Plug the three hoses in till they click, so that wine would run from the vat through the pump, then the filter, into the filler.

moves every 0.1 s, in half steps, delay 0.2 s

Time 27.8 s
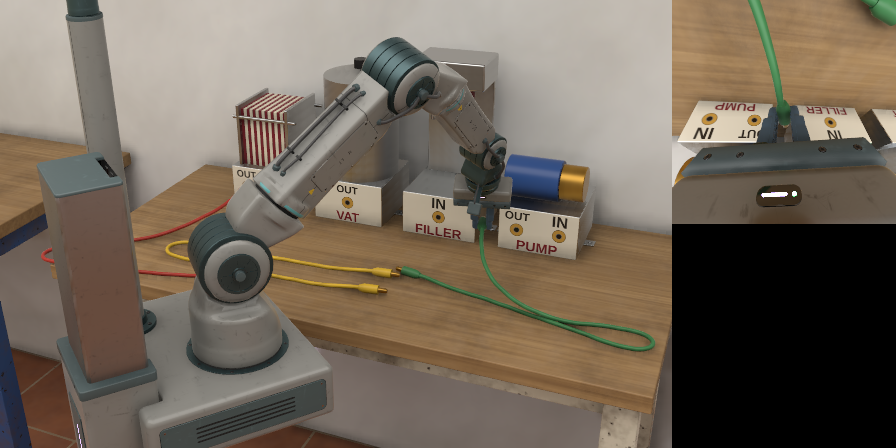C525 R571700672511590543403500525017e520596589

R517528515
hold
hold
hold
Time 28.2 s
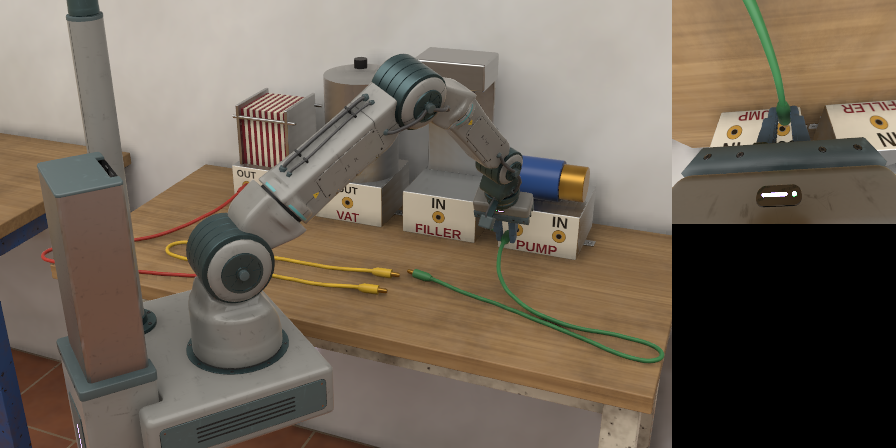C525 R581708674518589541408500540017e524604596

hold
R501500498499502502500
R504500498
R507500497
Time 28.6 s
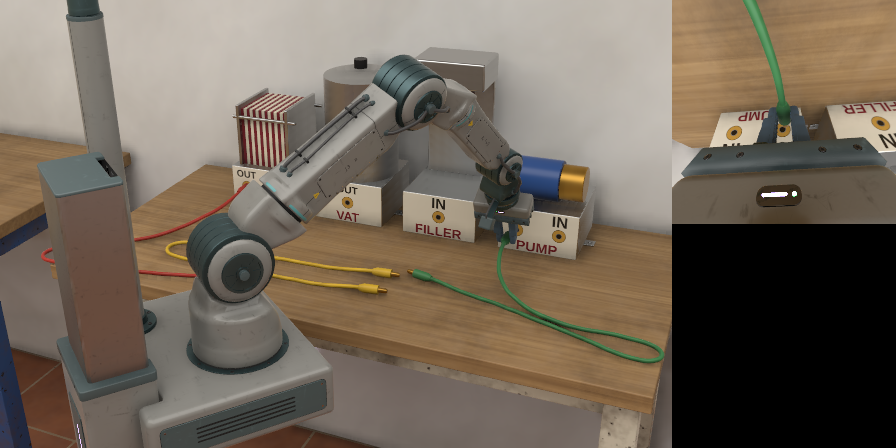C525 R581709674518589541408500540017e524604596

R507500497
R504498498
hold
hold
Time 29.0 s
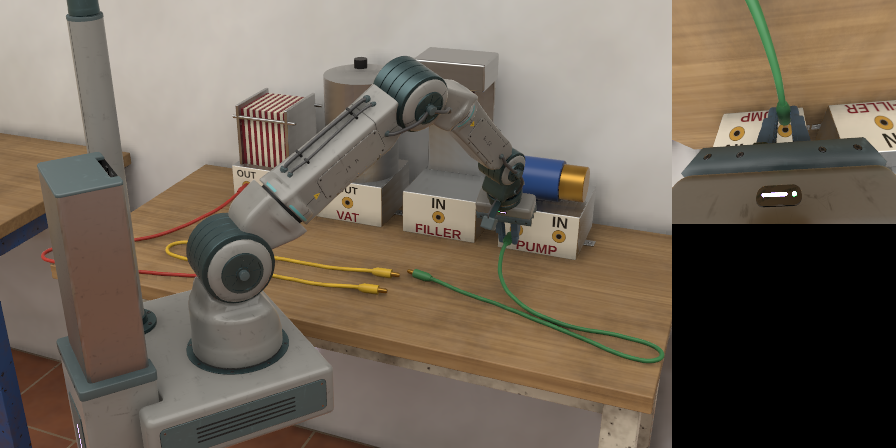C525 R583709673518589541409500541017e524605596

R505502508
R510506515
R511506521
R511502521
R507500519
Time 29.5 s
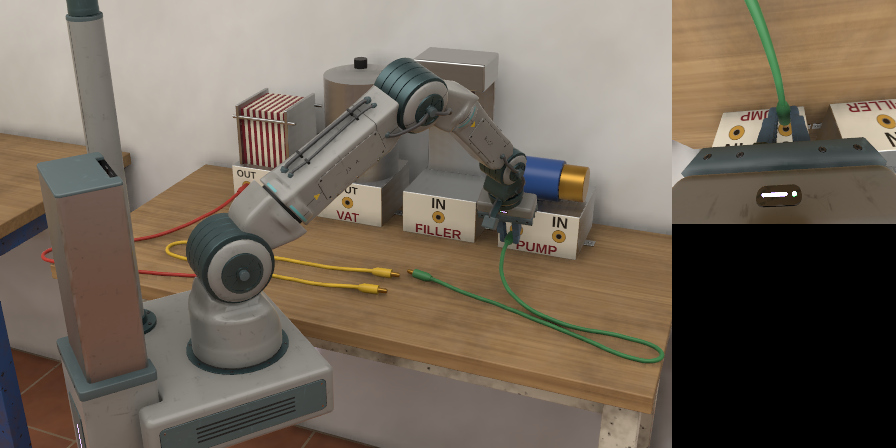C525 R583709675518589541409500541017e524606597

R508500517
R509500520
R509500520
R513498524
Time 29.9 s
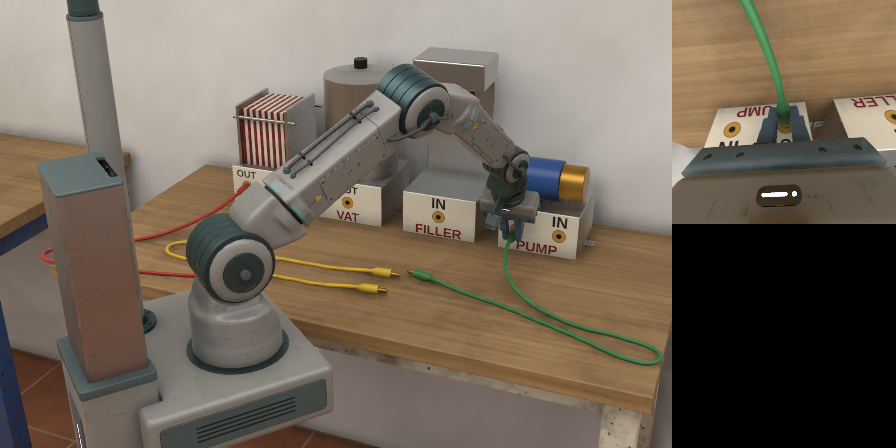C525 R585709679518589541409500541017e525609600

R514498527501500498500
R515500530
R519500535
R518500532
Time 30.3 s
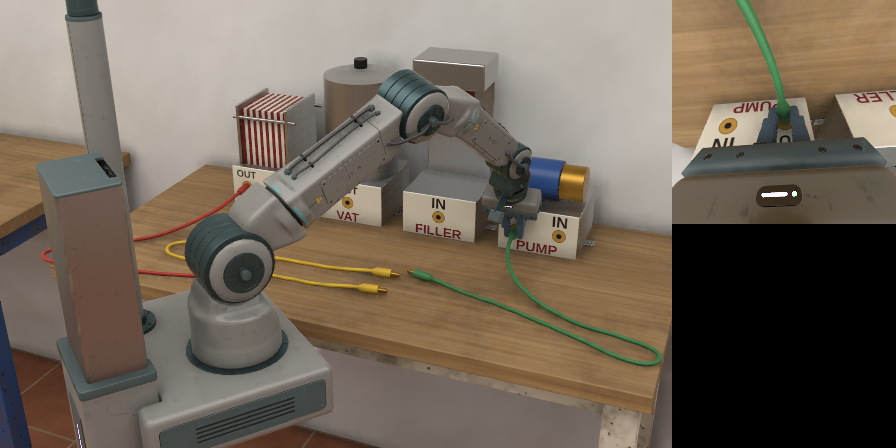C525 R587710681517590540409499540017e525612602

R516498531
R511498521
R505498510
R502498501
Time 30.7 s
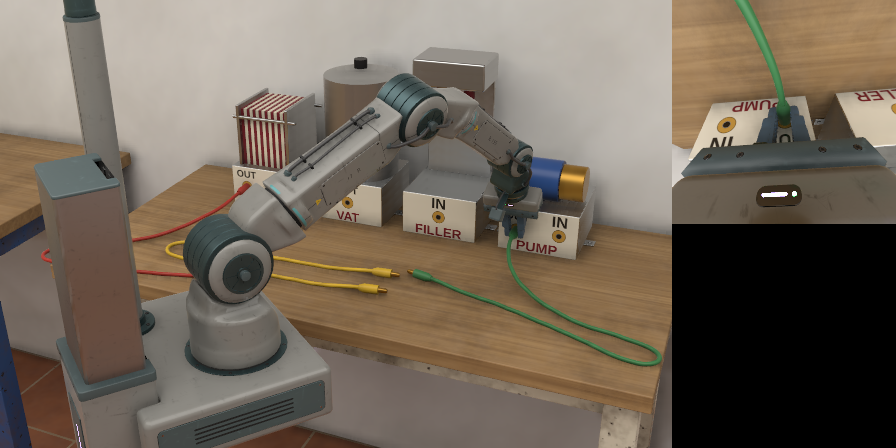C525 R587710682516591539409499540017e526614604

R498498496
R499498497
R502498501
R502498501
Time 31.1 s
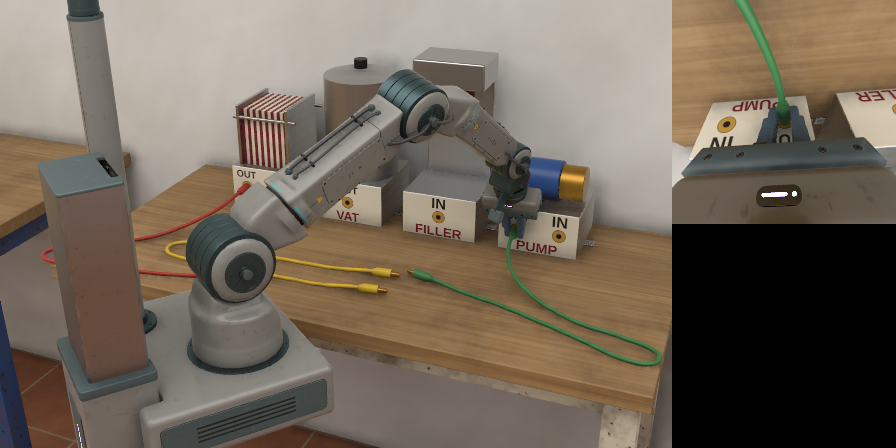C525 R587710682518590540409500541017e525612603

R502498501
hold
R503498499
R503498499500500500527
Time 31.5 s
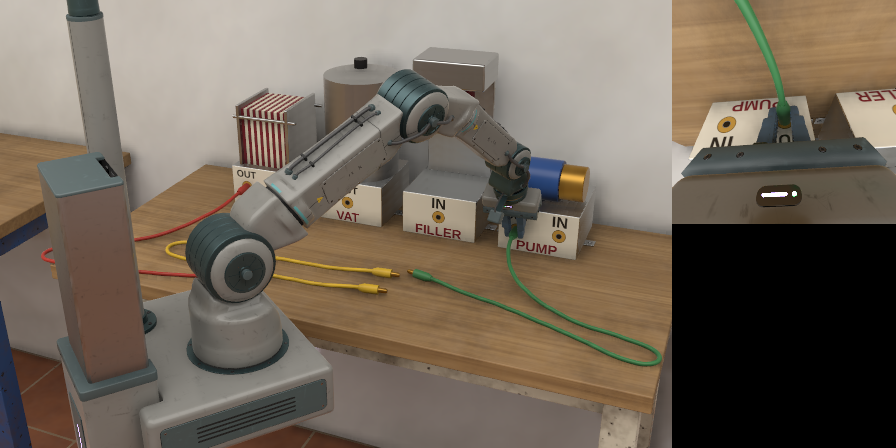C525 R587710682518590540409500541017e525612602

hold
hold
hold
R497496498
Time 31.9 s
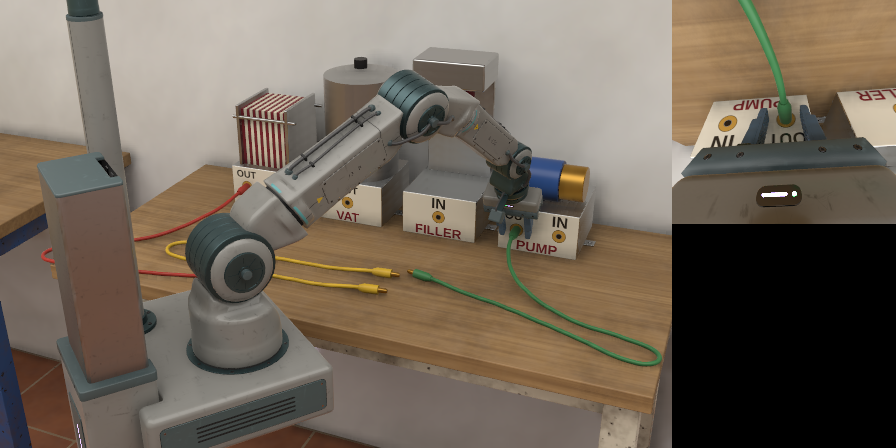C525 R587709682518590540409500541044e525612602

R490474489
R481448477500504500500
R461434467500522500500
R438440463500542500500
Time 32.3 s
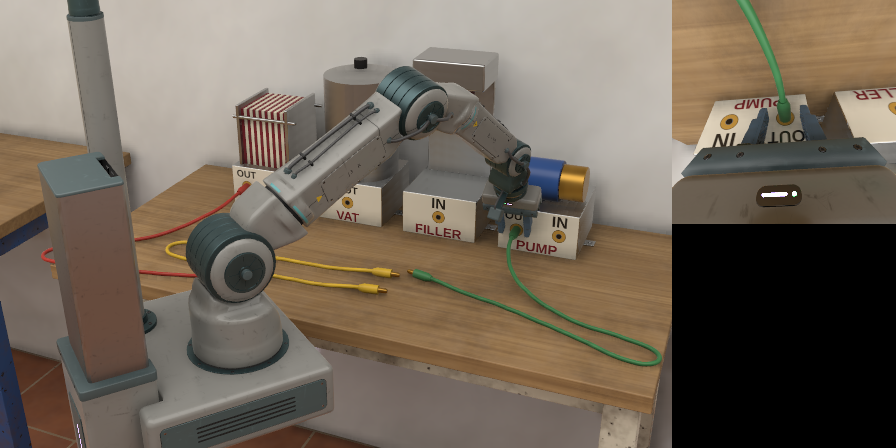C525 R586706681518590540409500541044e525610601

R413462470500554500500
R400484477497556501500
R395498481497556501500
R394502482497558501500
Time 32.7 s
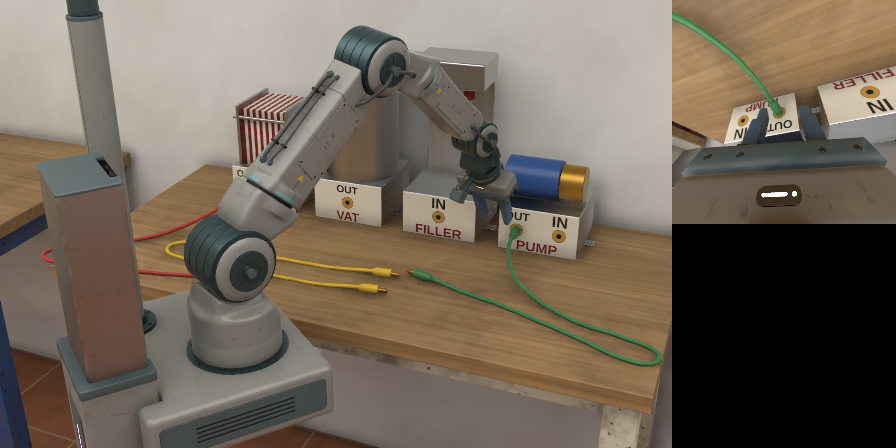C525 R573696674529589534424500565044e509593602

R390502480500558500500
R389502482497556501500
R391502483497556501500
R391502483498558499500
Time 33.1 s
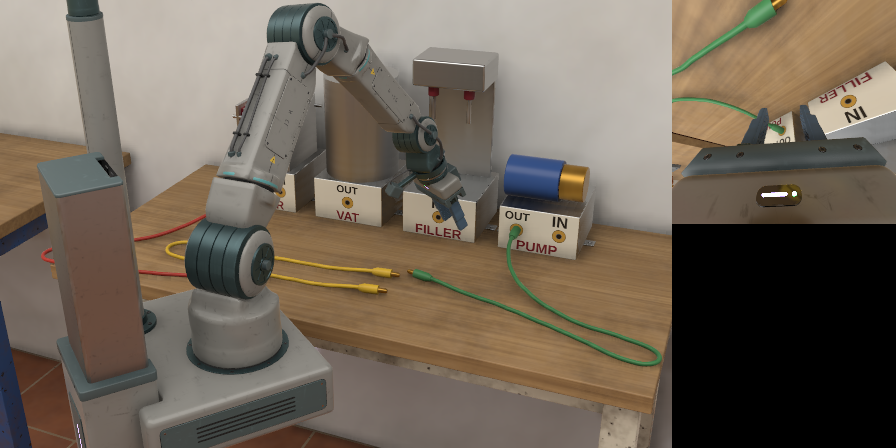C525 R551697671539590520455499589044e482585615

R389504482498558499500
R388506481500556500500
R390514480499556502500
R399524478499554502500e400534519
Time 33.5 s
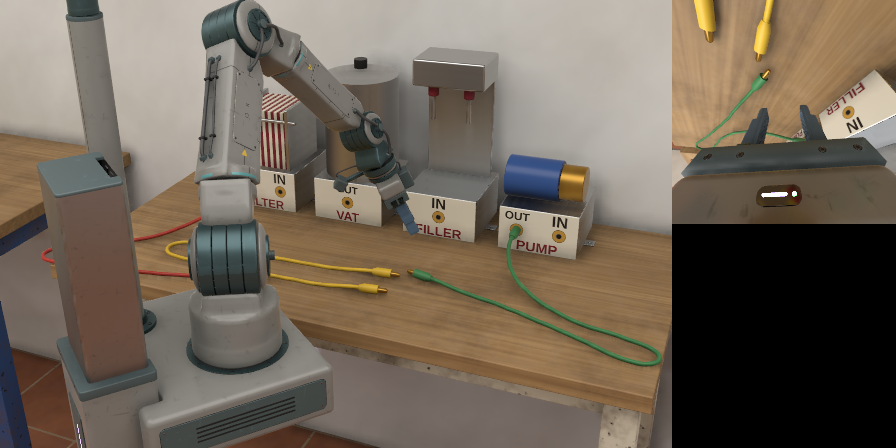C525 R528697667543590503494500600044e455585623

R430536481497546501500e430540527
R464542483498534499500
R490532489500520500500
hold
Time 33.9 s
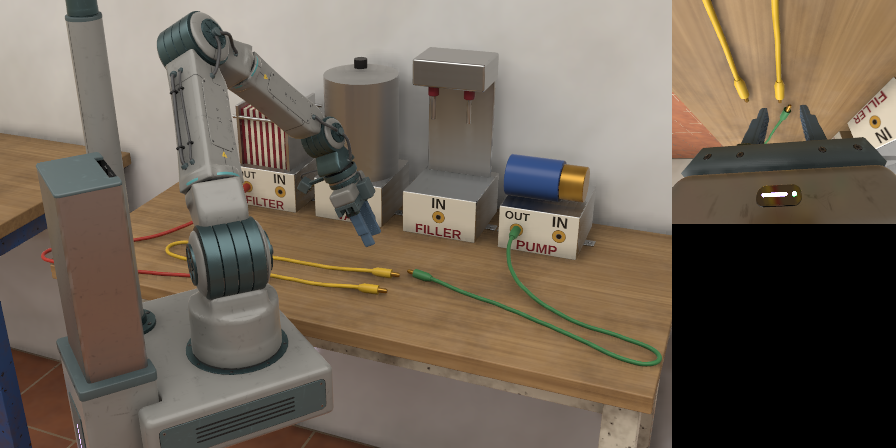C525 R510702663541590488528500596044e435591627

hold
hold
R511524497500498500500
R522548495
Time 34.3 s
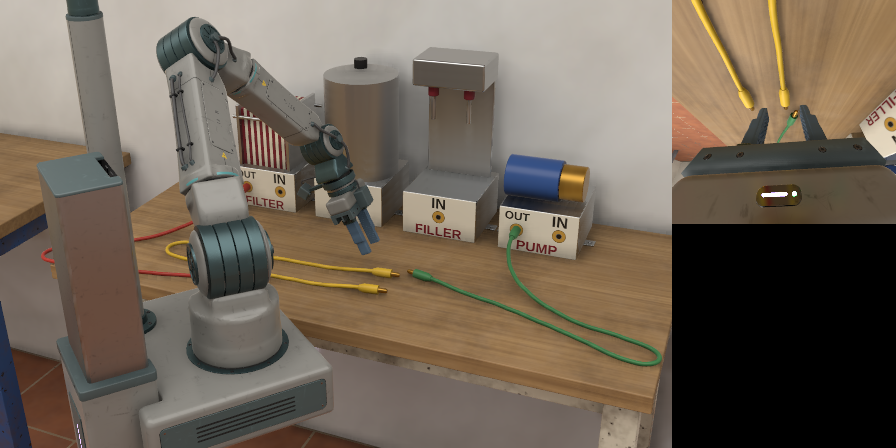C525 R510705662540590486534500594044e434594630

R529562492500498500500
R527558493500498500500
R520544494
R512528496
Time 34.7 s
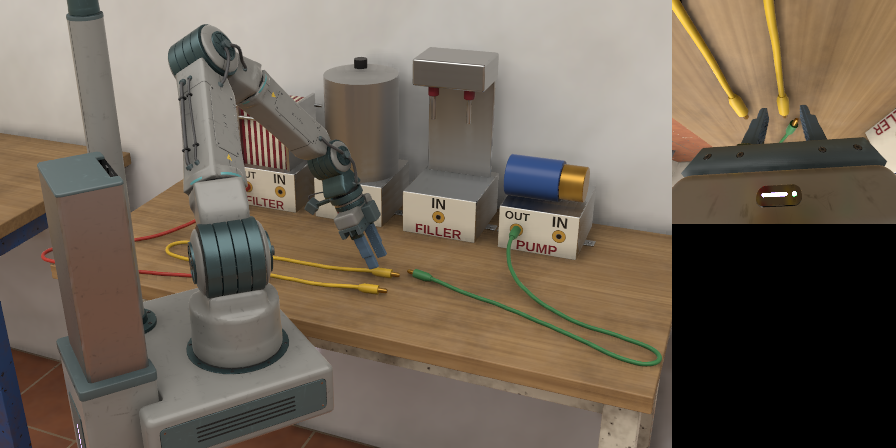C525 R514715661541590486533500594044e438599634

R505512499
R502504497
hold
hold
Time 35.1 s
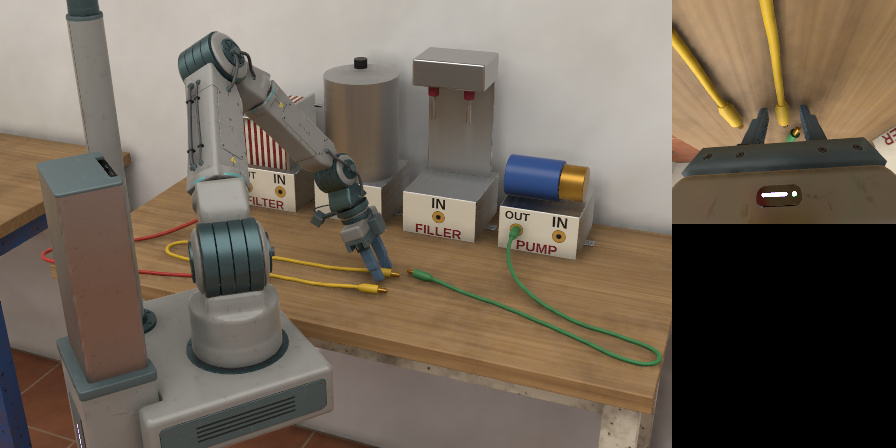C525 R516720660541590486532500595044e441603638

R500500500500500500460
R500500500500500500460
R500500500500500500465
hold
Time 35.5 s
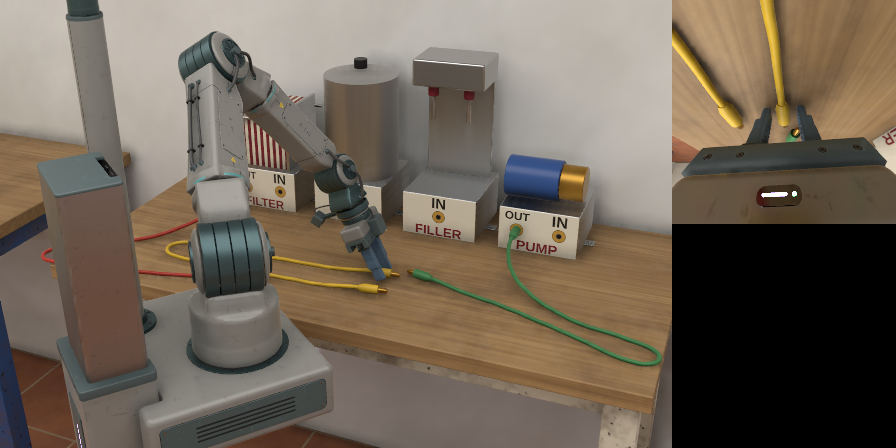C525 R516720660541590486532500595020e441603638

R499494502500498500500
R495474509500492500500
R490450517500484500500
R481436531500466500500
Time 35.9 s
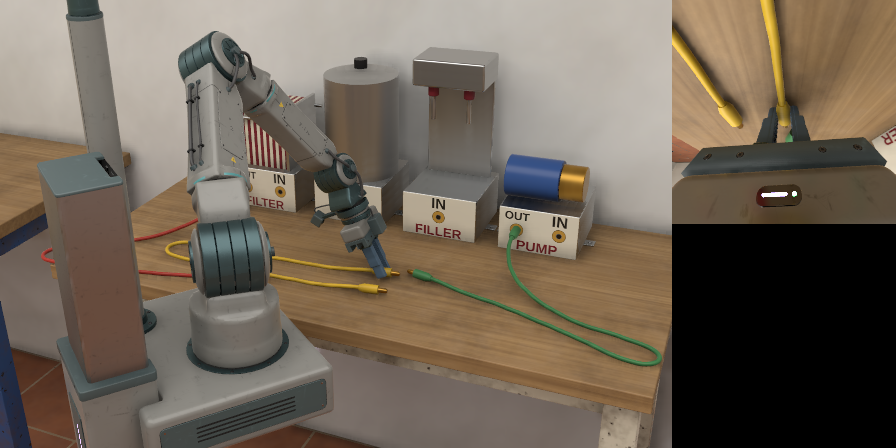C525 R516719661541590486531500595017e441602638

R471436543499448502500
R462450559499438502500
R456466569500436500500
R452484576500438500500
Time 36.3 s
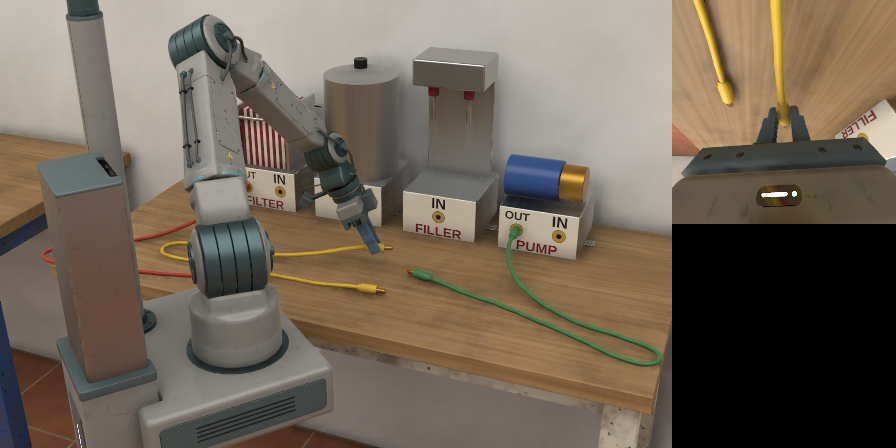C525 R512707668543590498504500600017e439593630

R449494577502438501500
R449500577502436501500
R448500578502436501500
R450504579499438502500
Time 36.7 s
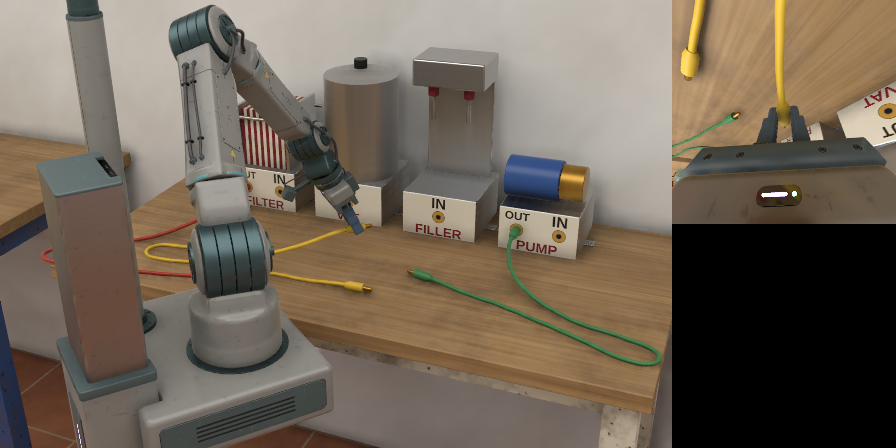C525 R502704683540590516461500592017e440588625

R457506582499438502500
R469512582502438501500
R481516582502440501500
R495520570501454503500
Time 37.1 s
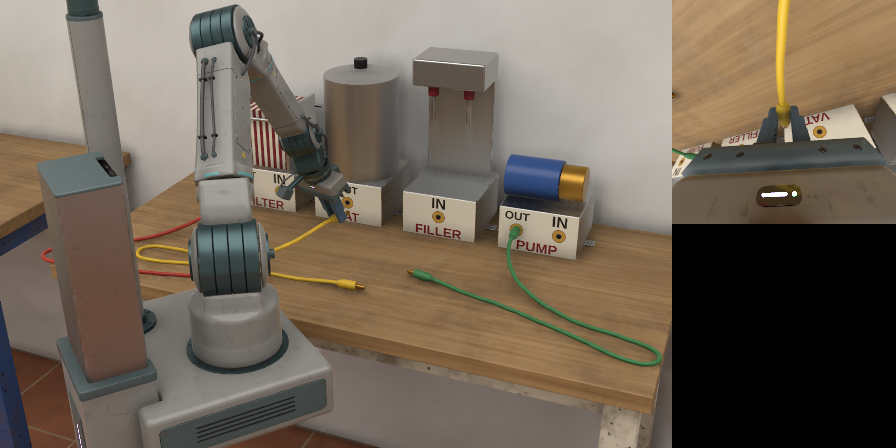C525 R492705699529590531425501566017e448588626

R506518555501470503500
R507512527502486501500
R504504509
hold
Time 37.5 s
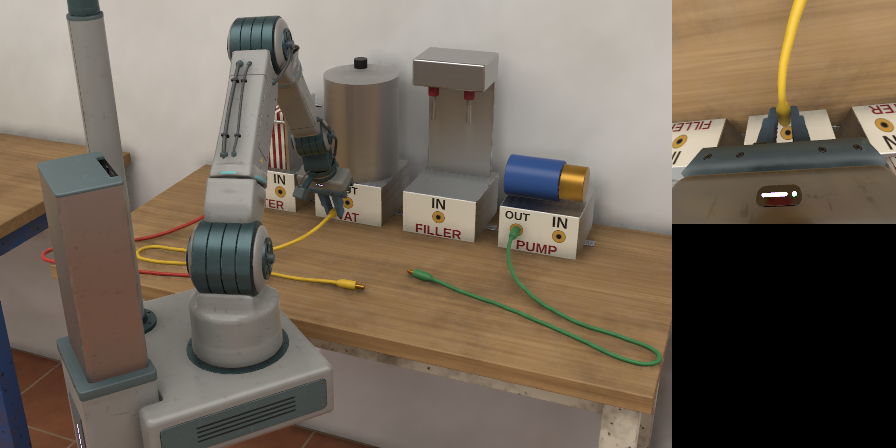C525 R492709713518590539409500542017e463592630

R501500498
hold
hold
R504502509
R509504520
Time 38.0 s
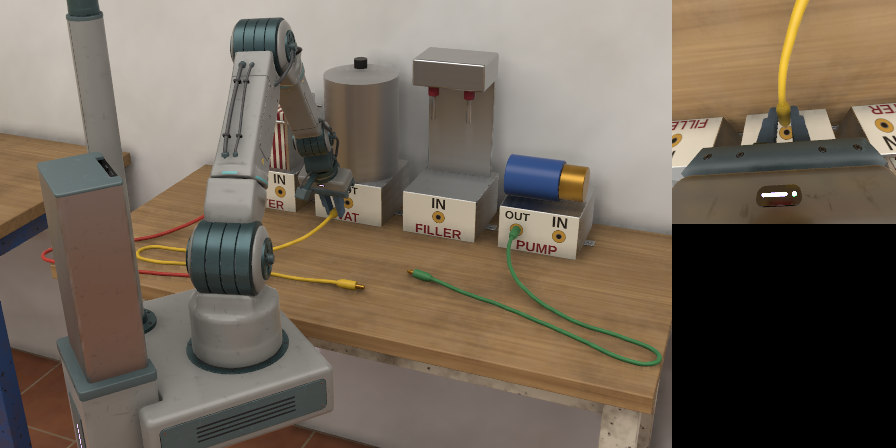C525 R492709713518590539409500542017e464593630

R512506526
R511504525
R510502522
R509498520
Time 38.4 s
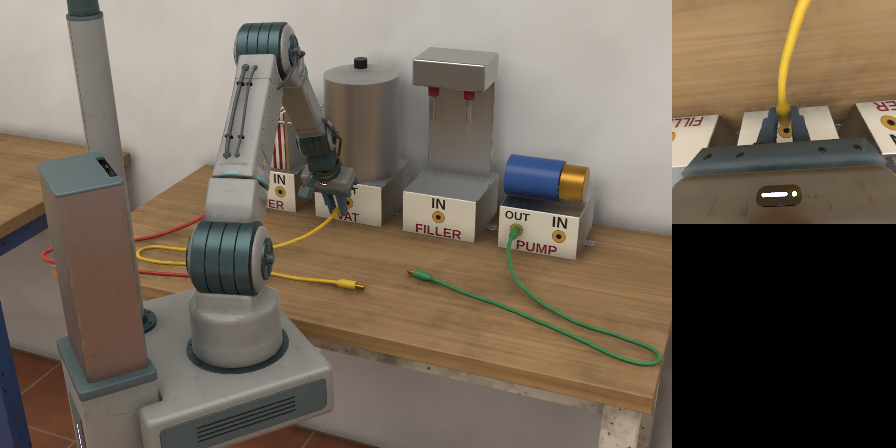C525 R493710717518590539409500542017e465595632

R509498520
R508498521
R509500524500498500500
R512500531
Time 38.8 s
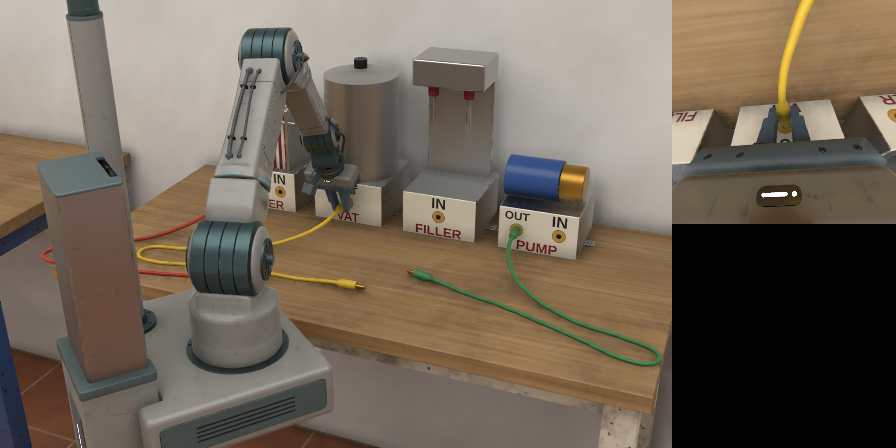C525 R495710721518590539409500542017e467598634

R514500532
R516502535
R515502537
R513502533
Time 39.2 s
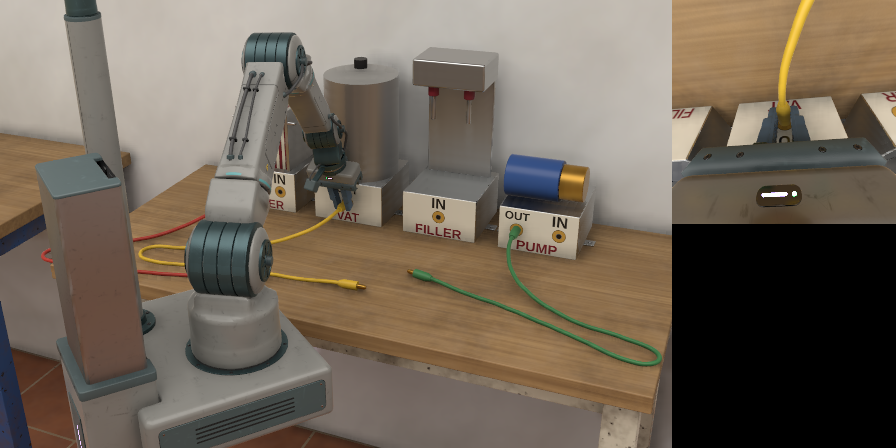C525 R496710723517592536409501542017e469601636

R506500520
R502500508
R498500499
R495500492
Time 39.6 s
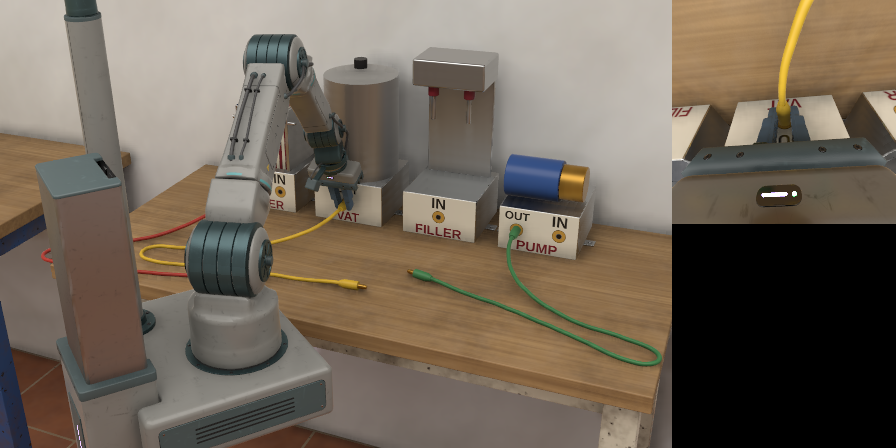C525 R496710724517591537409500542017e469602636

hold
R498500496
hold
hold
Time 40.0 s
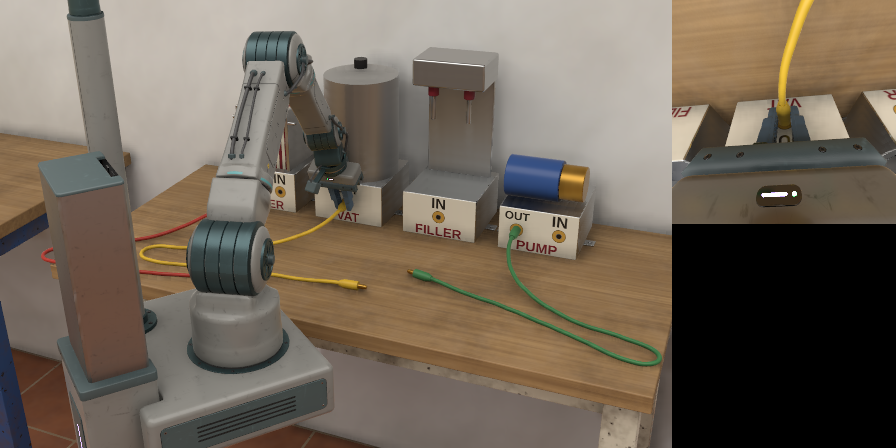C525 R496710724518590539409500541017e468600635

R499500497500500500527
hold
hold
hold
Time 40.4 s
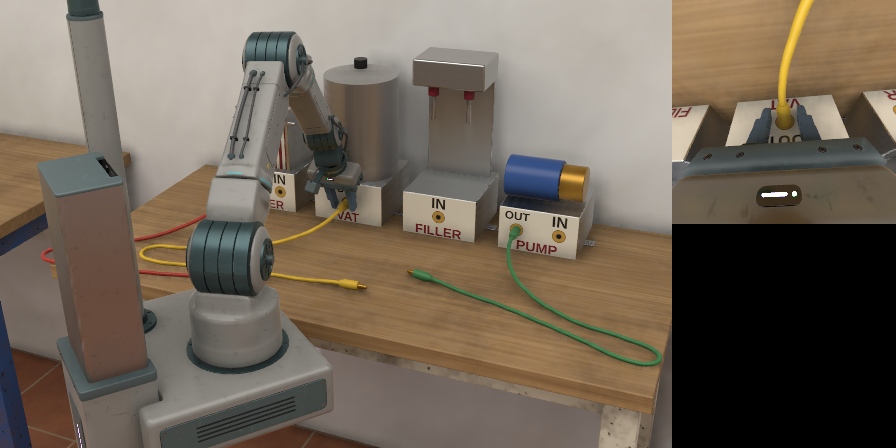C525 R496710723518590539409500541044e468600635

hold
Re505500499
Re512500496
R499496497e516498493
R496476488e506480483
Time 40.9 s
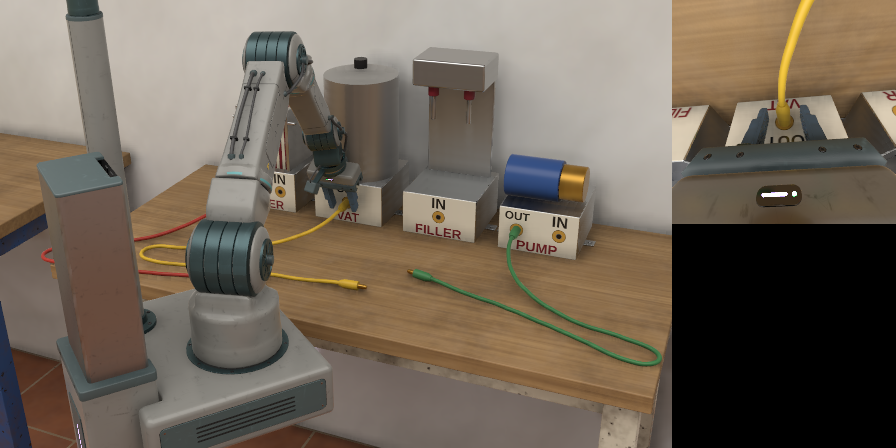C525 R496710723518590539409500541044e469600635

R487450476500502500500e491458469
R473434456500518500500e454442460
R456438438500536500500e415440458
R439458428500548500500
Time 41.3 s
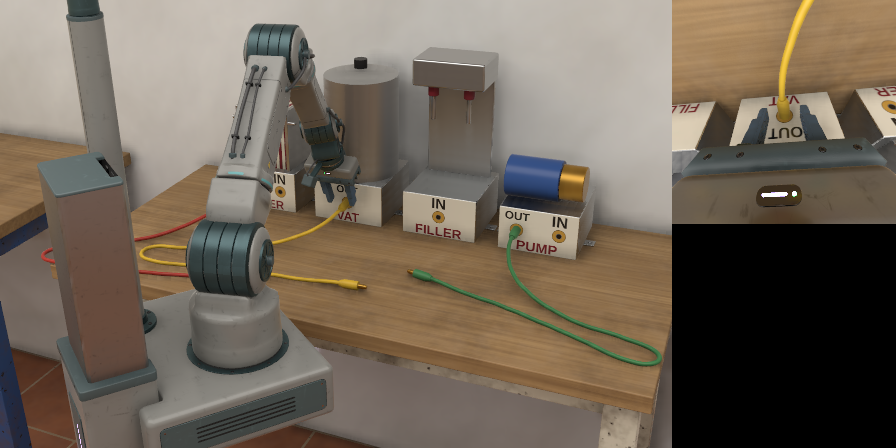C525 R495704720518590539410500543044e470596632

R428480421498552499500
R426496418498552499500
R423500418498550499500
R422502417500550500500
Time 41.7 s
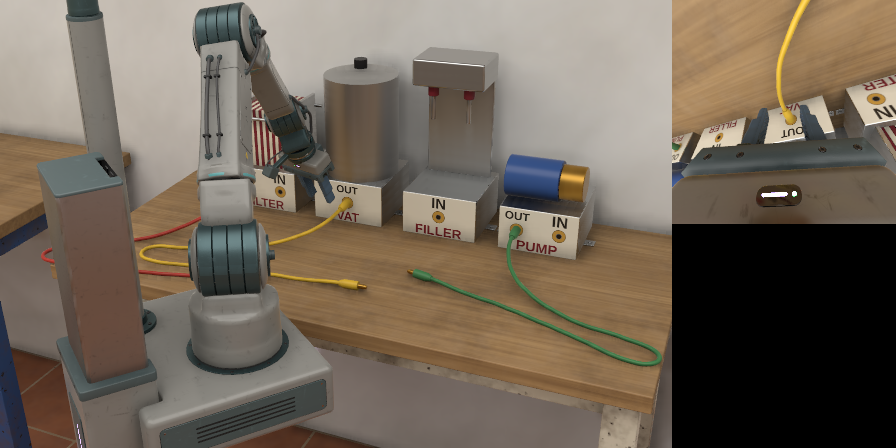C525 R482696705529590531428500569044e450586624

R422502417500550500500
R422502417498550499500
R422502417498550499500
R422504417499550497500
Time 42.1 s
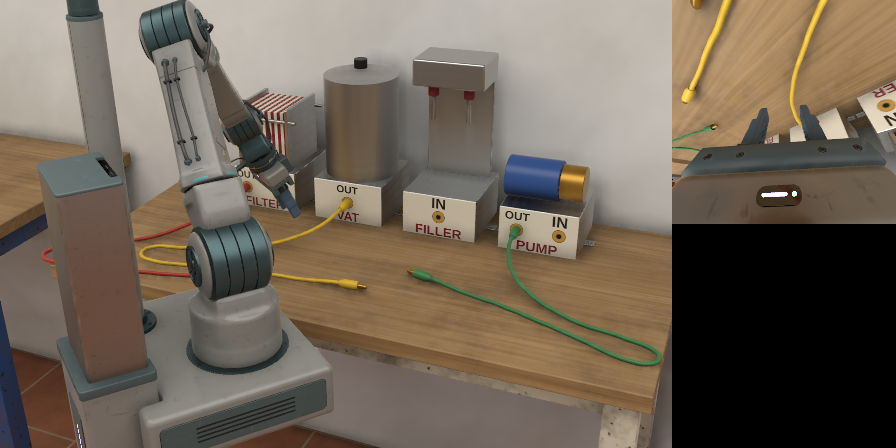C525 R466697689538591519456499590044e430583616

R422506417498550499500
R424512417500550500500
R432522419500548500500
R453536434500540500500
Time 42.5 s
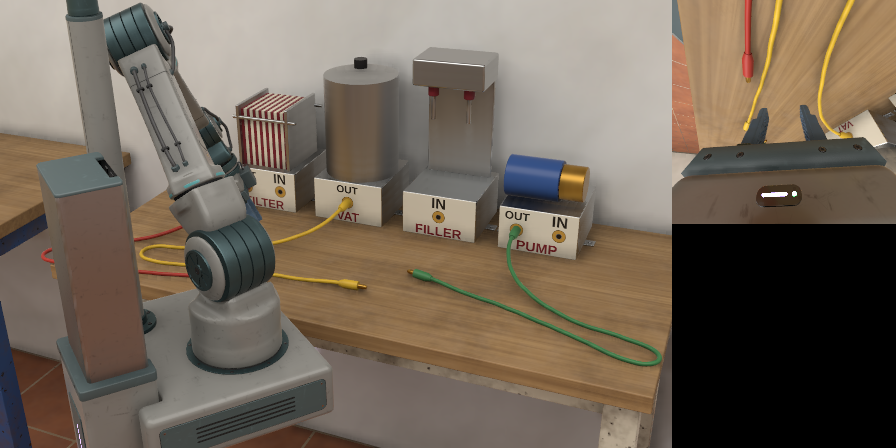C525 R450698672542590504490500599044e415583608

R480542455498532499500
R496530479500518500500
R500514493
R499502497499500502500
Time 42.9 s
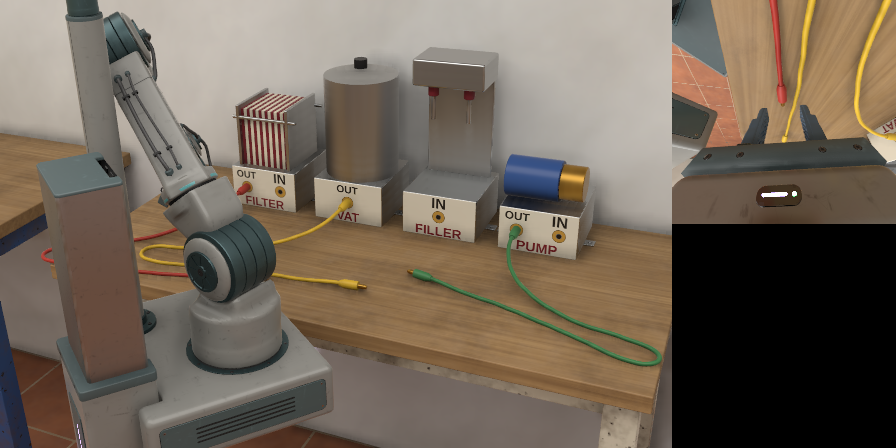C525 R442705660543590493516500599044e407586605

hold
hold
R509524501500500500481
R519548500
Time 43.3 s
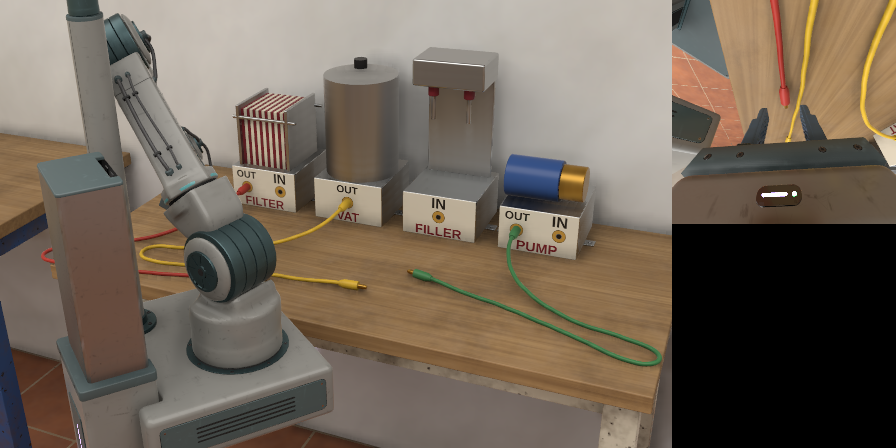C525 R442706659542590492517500598044e407587606

R527564498
R526558495
R520544494
R513528498
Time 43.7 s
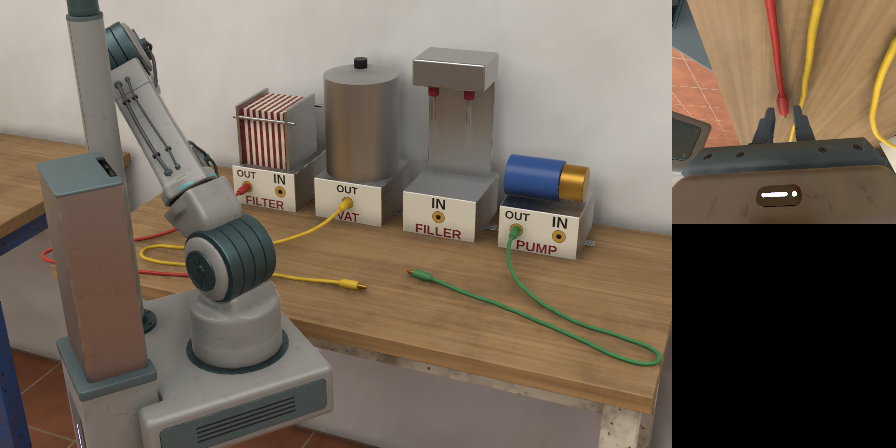C525 R446715659542590492518500598025e406591611

R507514500
hold
hold
hold
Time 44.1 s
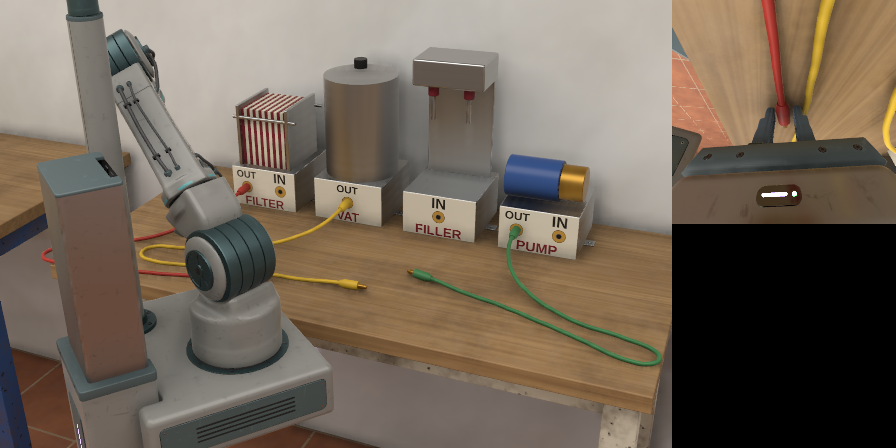C525 R448720659542590492517500598025e405595616

R500500500500500500475
hold
hold
hold
hold
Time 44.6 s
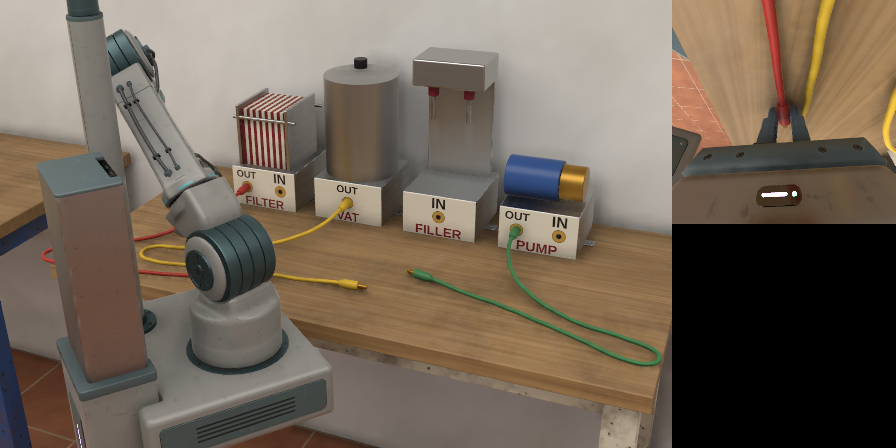C525 R448720659542590492517500598017e405595616

hold
R508472502500496500500
R519444504500490500500
R535420507502478501500
R551416512500468500500
R575432520500462500500
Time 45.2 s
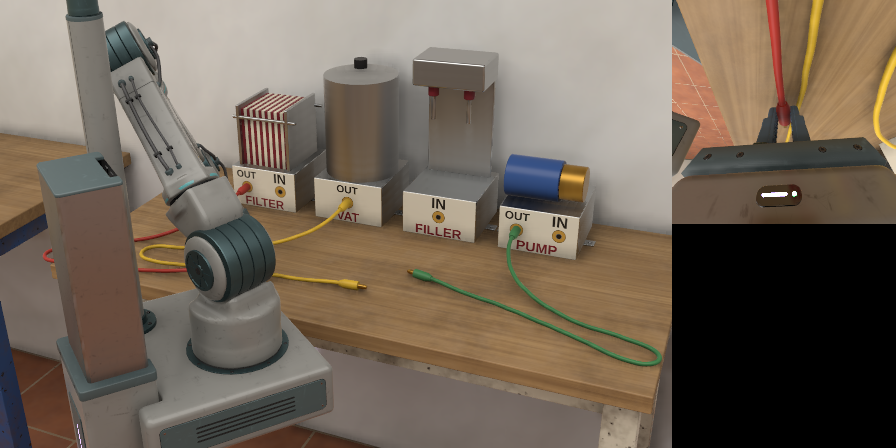C525 R450713659542590495513500599017e407591613

R595458525500462500500
R607482525500462500500
R608494526500462500500
R608498526500460500500
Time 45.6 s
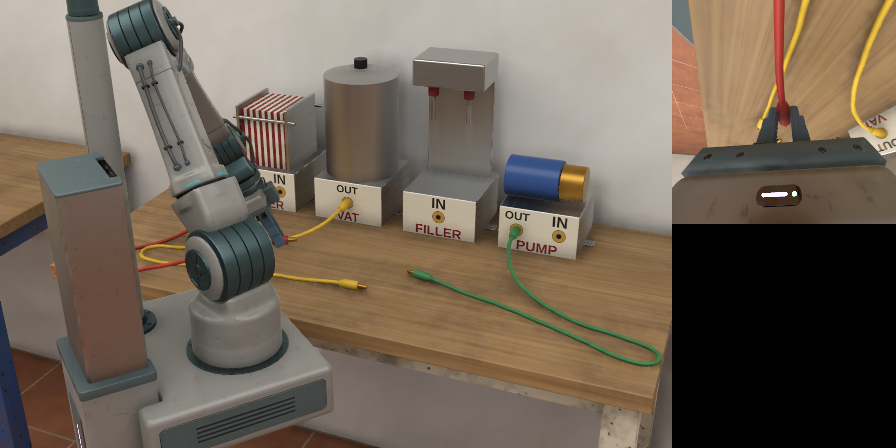C525 R467701664542591506487500599017e419581607

R608500526500460500500
R608500526500460500500
R607498528502462501500
R606498527502462501500
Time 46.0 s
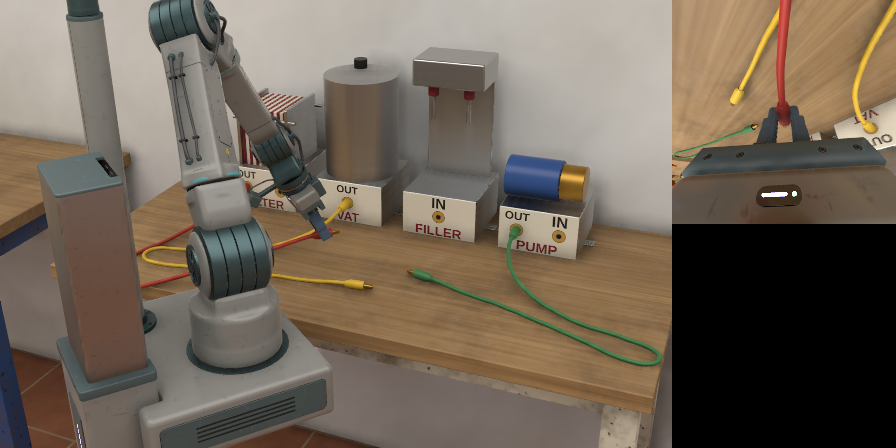C525 R489701669539591517460500592017e435579612

R604500526500462500500
R604500526500462500500
R606500527500462500500e631510484
R604504528502462501500e635520479
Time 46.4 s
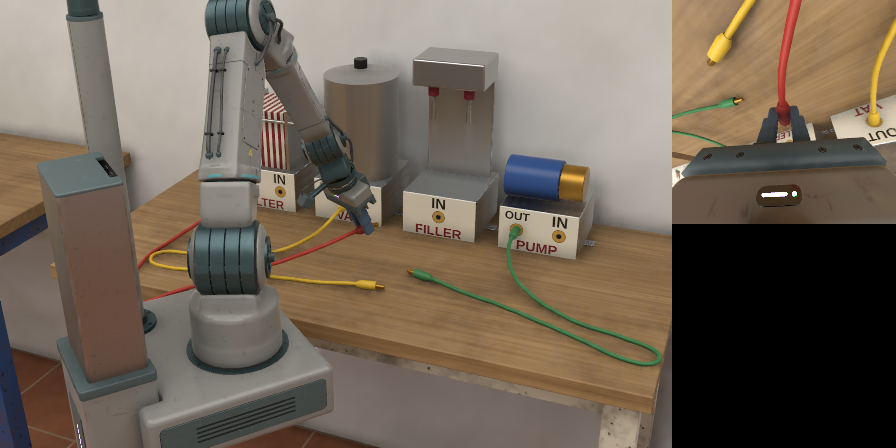C525 R510701674533591527437501577017e458578614

R601510531502462501500e634530476
R593520543502462501500
R584532554500462500500
R564538553500470500500
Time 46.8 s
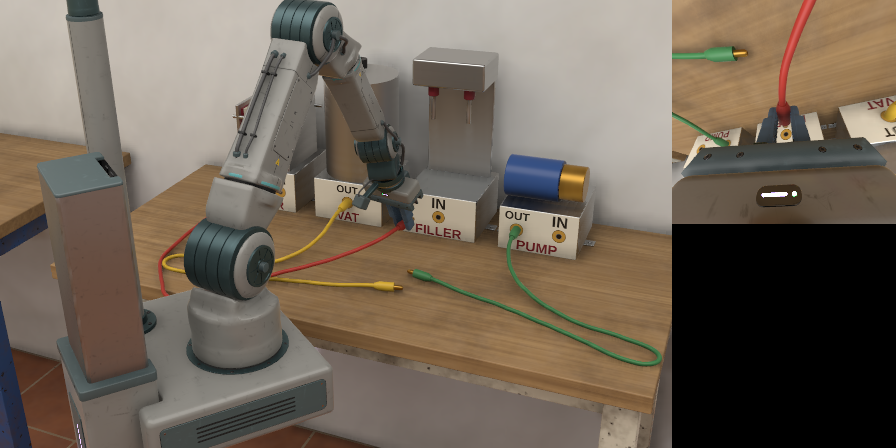C525 R531702681525590535419500558017e484582610

R539536544500480500500
R517522526500490500500
R505510510
hold
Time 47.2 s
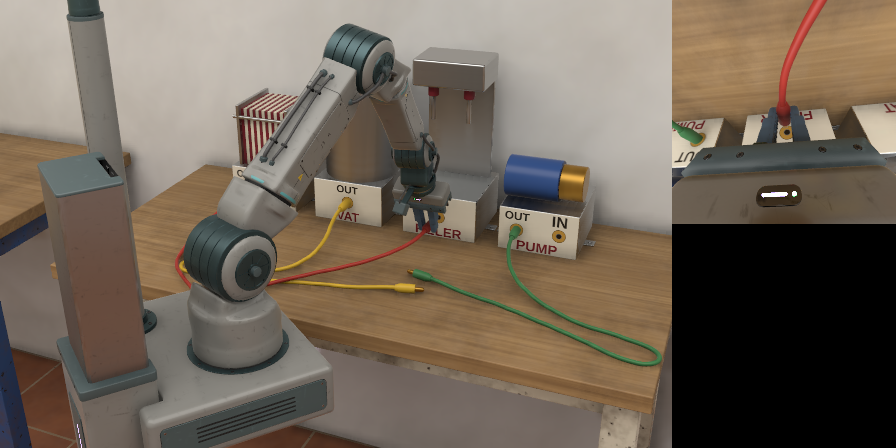C525 R542709691518591538409500542017e504594610

hold
hold
R505500508
R508498517
R510498522500498500500
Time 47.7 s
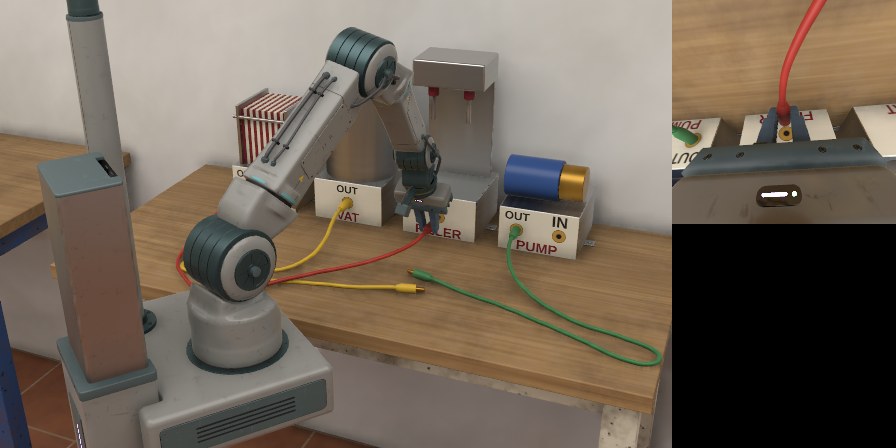C525 R542710691518591539409500542017e506596611

R510498522
R509500520
R507500519
R509500520
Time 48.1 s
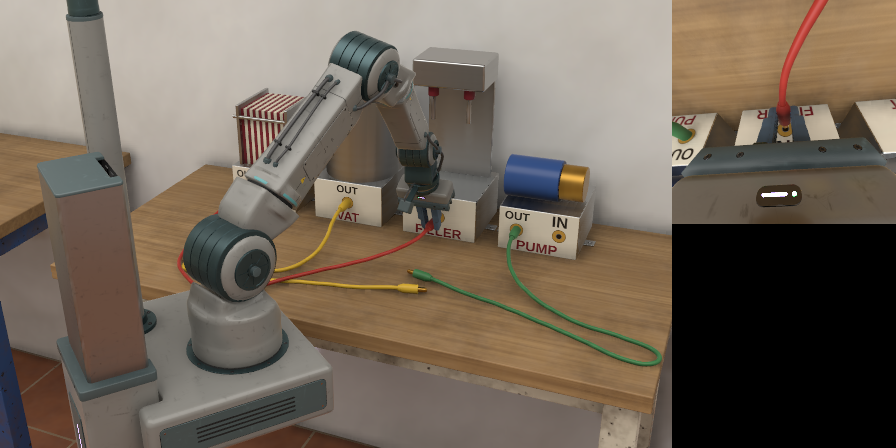C525 R544710695517591539409500541017e507598612

R511500521
R511498525
R514500532
R514500532
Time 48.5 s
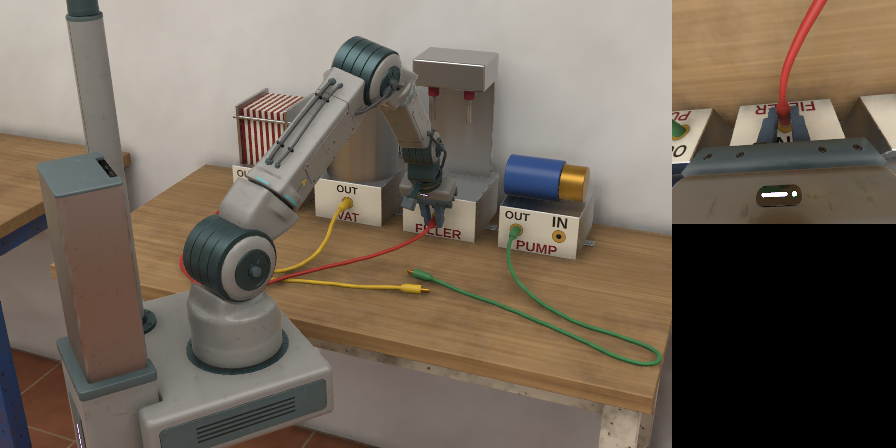C525 R546710698517591538409500541017e508601614

R516500535
R517500538
R516500535507500497500
R511500521
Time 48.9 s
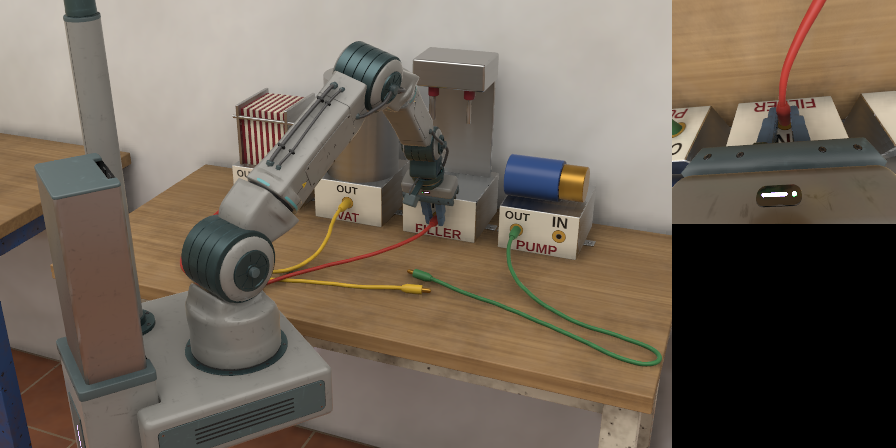C525 R547710700516592536409500541017e509603615

R504500509
R500498500
R497498493
R498498496
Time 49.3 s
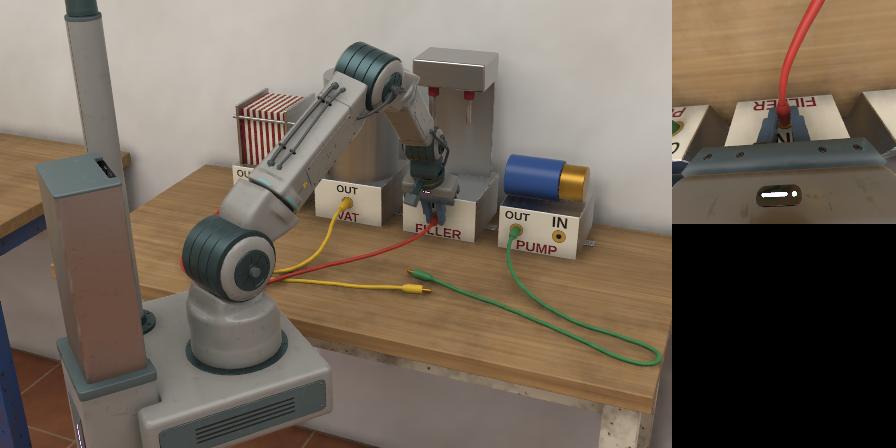C525 R547710701517591537409500541017e508603615

R498498499
hold
R500498500
hold
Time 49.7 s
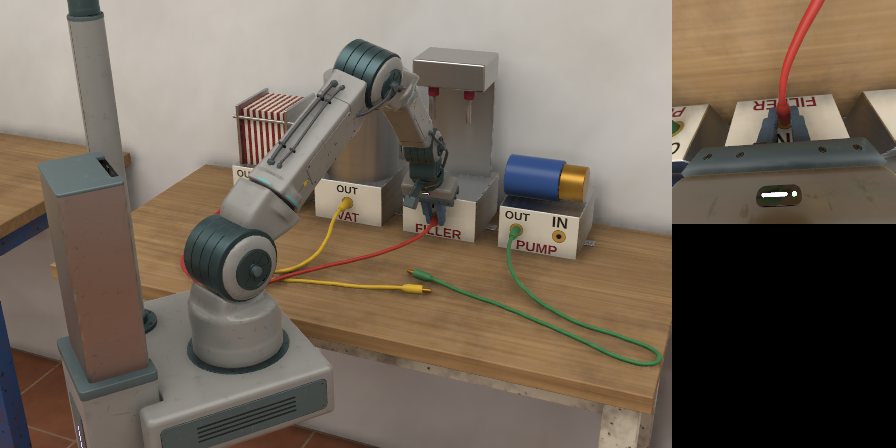C525 R547710701518590539409500541017e508602615

hold
R498498499500500500527
hold
R498498499
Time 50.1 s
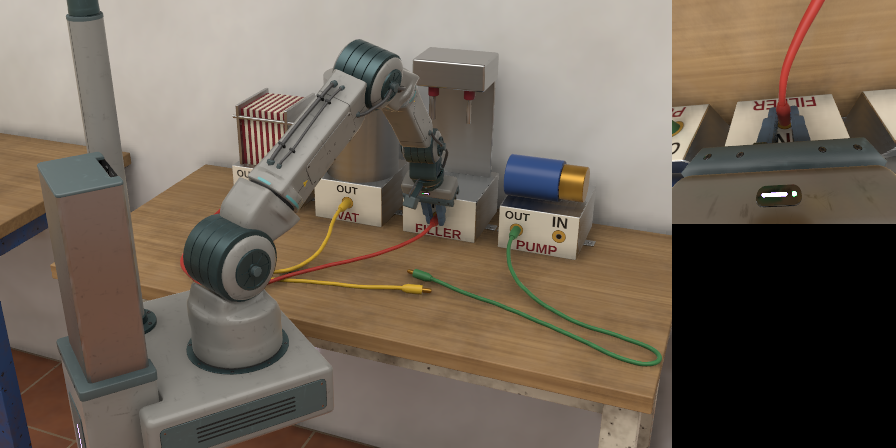C525 R547710701518590539409500541017e508602615

hold
R497486493
R491460480
R485440463500514500500
